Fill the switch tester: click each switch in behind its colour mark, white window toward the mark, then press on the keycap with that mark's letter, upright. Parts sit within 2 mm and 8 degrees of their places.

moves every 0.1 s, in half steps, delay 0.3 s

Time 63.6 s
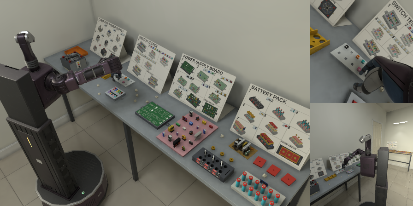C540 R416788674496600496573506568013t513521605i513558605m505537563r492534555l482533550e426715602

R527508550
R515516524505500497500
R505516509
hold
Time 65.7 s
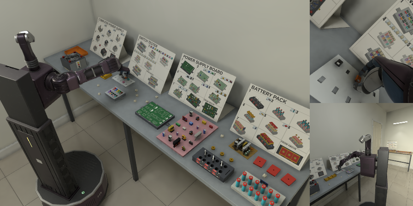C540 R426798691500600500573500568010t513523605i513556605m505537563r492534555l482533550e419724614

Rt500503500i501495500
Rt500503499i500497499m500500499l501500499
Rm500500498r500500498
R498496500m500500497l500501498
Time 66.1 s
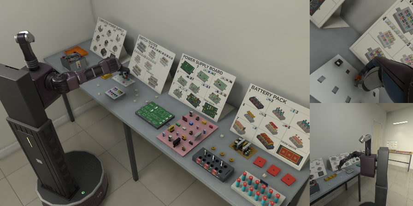C540 R426798691500600500573500568005t513528605i513553606m505537563r492534555l482533550e419724614

R496486497r500500498
R493470491
R486454472e515462478
R475446450e524454461
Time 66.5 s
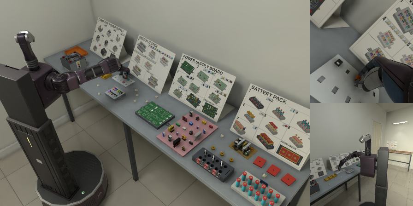C540 R426798691500600500573500568005t513527605i513552605m505537560r492534554l482533548e419724614

R463458420
R454478397498500500500
R450492384
R446498379e531494426
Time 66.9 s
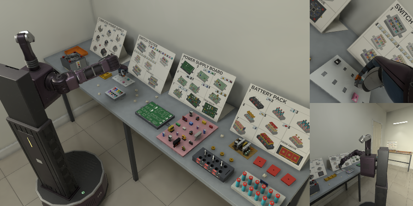C540 R422789682501600501573499568005t513528605i513552605m505537560r492534553l482534548e424717606

R446498381e526496427
R448500386e519504436
R457506407e515506450
R467512431
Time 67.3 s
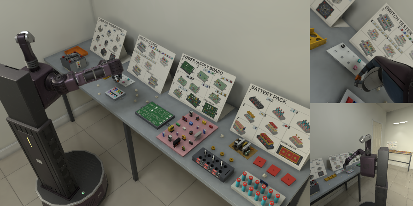C540 R412788659501600501573499568005t513528605i513552605m505537560r492534553l482534548e430715592

R480520459
R491524480
R497516493
hold
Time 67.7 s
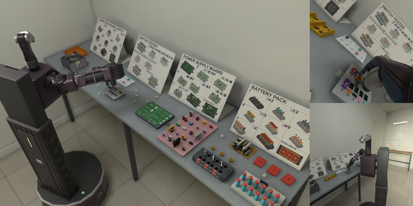C540 R406790645501600500573499568005t513528605i513552605m505537560r492534553l482534548e432717585

hold
hold
R498502500
R498506500
R498512500500502500500
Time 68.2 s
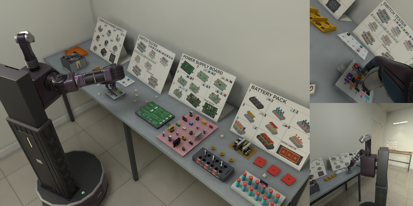C540 R406792644500600500573500568005t513528605i513552605m505537560r492534553l482534548e432719585

R496514499
R498514500
R498510500
R498506500
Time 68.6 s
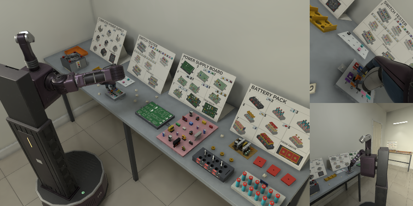C540 R405794644500600500574500568005t513528605i513552605m505537560r492534553l482534548e432720585

R498504502t500502499i500498499
Rt500501500i500499500
R498500500t500499500i500501500
Rt501497500i500504500
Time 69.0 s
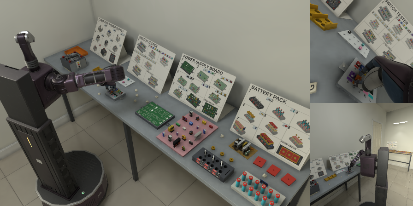C540 R405795644500600500574500568005t513527605i513552605m505537560r492534553l482534548e432721586

hold
Rt500497500
Rt500497500i500502500
R498498500
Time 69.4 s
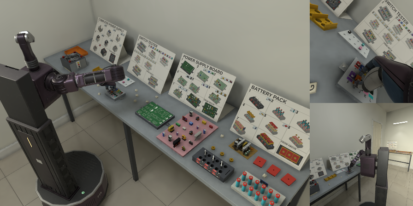C540 R405795644500600500574500568008t513526604i513555605m505537560r492534553l482534548e432721586

R498496500t500498500
R498492502t500498500
R498488502t500499500i500499500m500500501r500500501l500500501
R498480500m500500502r500500502
R496476497498500502500
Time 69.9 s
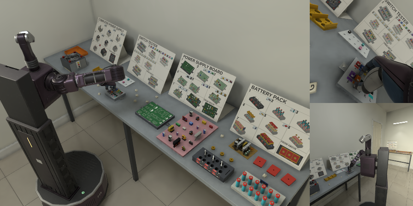C540 R405795644500600500574500568011t513523604i513556605m505537560r492534553l482534548e432721586

R493480493493500507500
R487488490488500512500t500501500m500500501
R485494490488500514500l501500501
R489496492490500511500e501484496
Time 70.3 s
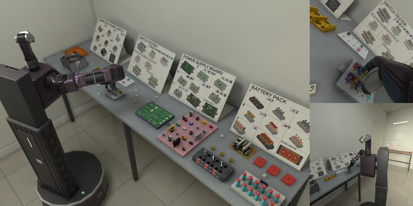C540 R405792644500600500574500568012t513522604i513556605m506537561r492534555l482534549e432719585

R493500495e500490500
R496500499498500502500l500499501
hold
hold
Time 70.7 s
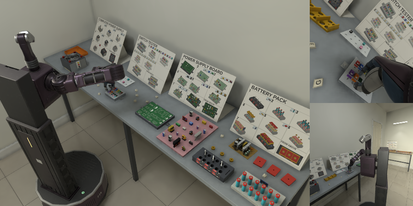C540 R403790642492599492573511567011t513523604i513556605m506537562r492534555l482534550e432717583

hold
R498502498
R498504498
R498510498
R498516500
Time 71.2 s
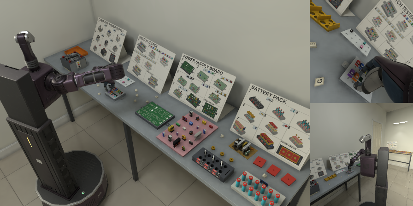C540 R403791642491599492573513567011t513523604i513556605m506537562r492534555l482533551e432716584

R498518500
R498518500
R498520498498500502500i499502501
R496520497i499503501
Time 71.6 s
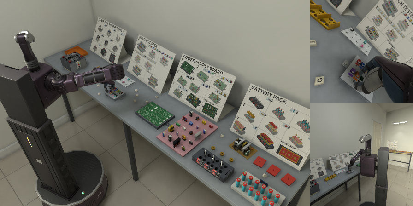C540 R403792641491599492573512567011t513523604i513555605m506537562r492534555l482533551e432717584

Ri499505502
Ri499506502
Ri499507503
hold
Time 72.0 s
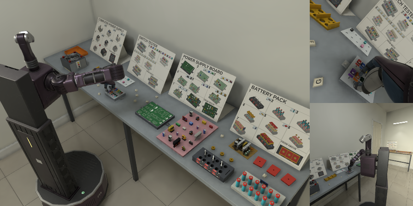C540 R403793642491599493573511567009t513523604i513552604m506537562r492534555l482533551e432718584

Ri499508503
R496514499t500498500i499510502
R497502504i499511502
R501488520498500502500i499512502
R506474545500500500500i499512501
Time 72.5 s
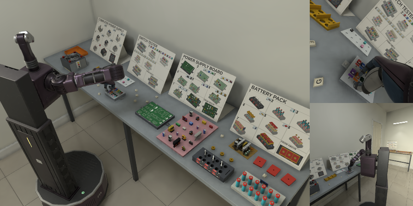C540 R403793642492599493573511567009t513523604i513553605m506537562r492534555l482533551e432718584

R510470574503500496500i500500499e485474548
R514480599503500494500i501494499
R518492616505498495500
R519498622505500495500
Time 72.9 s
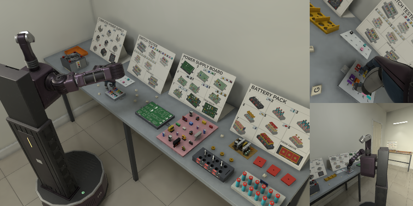C540 R404789649492599492573511567017t513521604i512564606m506537562r492534555l482533551e431715589

R521498622507500495500e462506580
R521500624507500493500e456510581
R521498624507498493500e453514576
R518498618507498493500e447518577
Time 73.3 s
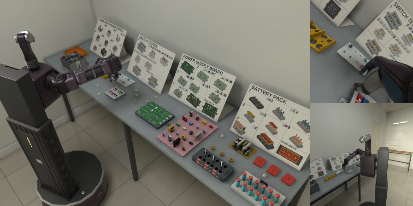C540 R408788673495600495573507568014t513521604i513558606m506537562r492534555l482533551e424715605

R516500603507500495500
R513504581507500495500
R509510554
R505516525
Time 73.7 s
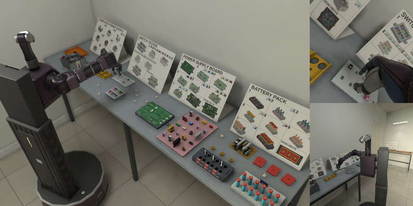C540 R412788693498600498573503568014t513521604i513558606m506537562r492534555l482533551e417717616

R501516508
hold
R498502500
hold
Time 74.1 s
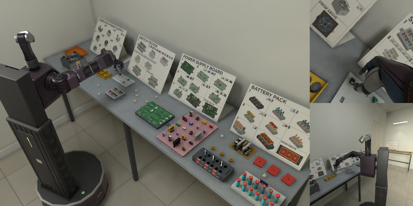C540 R414791703500600499573501568014t513521604i513558606m506537562r492534555l482533551e410722624

hold
R496504499
R496510499
R498518500
R498524500
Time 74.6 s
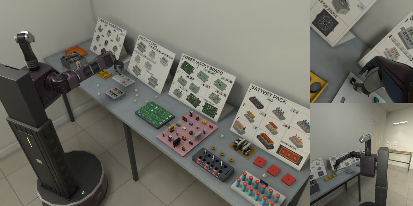C540 R414791703500600500573500568014t513521604i513558606m506537562r492534555l482533551e410723624

R498524500
R498520500
R498514498
R498508498t500504500i500493500
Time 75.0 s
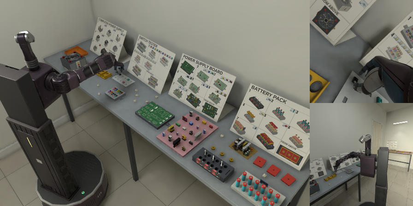C540 R414795703500600500573500568014t513521604i513558606m506537562r492534555l482533551e409726625

R498502500
Rt500504500i500493499
Rt500504500i501493499
Rt500504500i501494500
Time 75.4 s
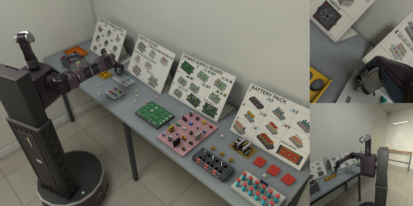C540 R414798703500600500573500568011t513523604i513555606m506537562r492534555l482533551e409727625

Rt500502499i500497499l500500499
R498496498t500502499m500500499r500500499l500500498
R499486496m500500498r500500498
R497470492
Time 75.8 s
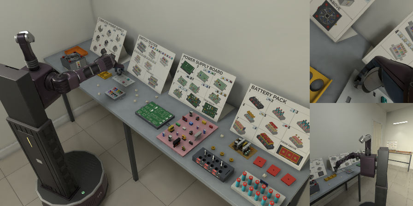C540 R414798703500600500573500568006t513525605i513550606m506537562r492534555l482533551e409727625

R494454471m500500498l501501499
R493446447e538446459
R492456414
R489476389
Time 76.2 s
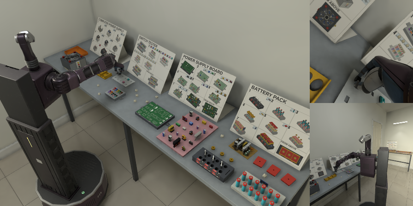C540 R414795702500600500573500568006t513525604i513550605m506537560r492534553l482533549e411724623

R487492375
R488498369e551484412
R488500371
R486500369
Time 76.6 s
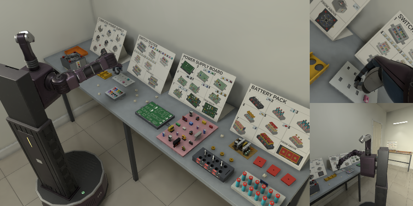C540 R412788685500600501573499568006t513525604i513550605m506537559r492534553l483534548e422716609

R486500371
R487500379e528508405
R490506400e519508420
R490512426e512510441
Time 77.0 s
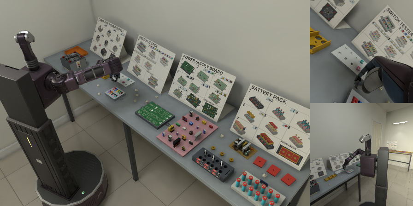C540 R410788660500600501573499568006t513525604i513550605m506537559r492534553l483534548e430715591

R494520457e506512469
R497524481
R499516494
hold
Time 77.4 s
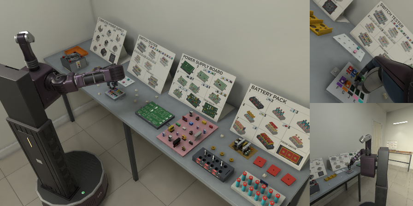C540 R409789642500600501573500568006t513525604i513550605m506537559r492534553l483534548e433717579

R498500500
hold
hold
R498502502
